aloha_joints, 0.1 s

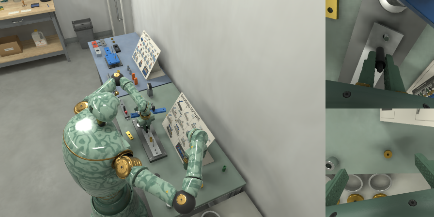R joints 138 78 -109 118 -121 129 -92, 390 -384 211, 0 -1 -100, 100 -6 0, 110. L joints 107 24 -100 119 122 -95 27, 384 52 81, -1 -2 -100, 100 -10 -1, 15. Torso joints 281. Base. Camera -122 -774 1252, 43 55 -71, 78 -63 -2
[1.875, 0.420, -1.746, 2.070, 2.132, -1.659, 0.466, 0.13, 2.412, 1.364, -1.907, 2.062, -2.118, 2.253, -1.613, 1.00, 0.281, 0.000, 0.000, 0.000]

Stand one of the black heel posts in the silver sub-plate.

[1.864, 0.418, -1.752, 2.075, 2.106, -1.652, 0.473, 0.00, 2.412, 1.364, -1.907, 2.062, -2.118, 2.254, -1.613, 1.00, 0.281, 0.000, 0.000, 0.000]
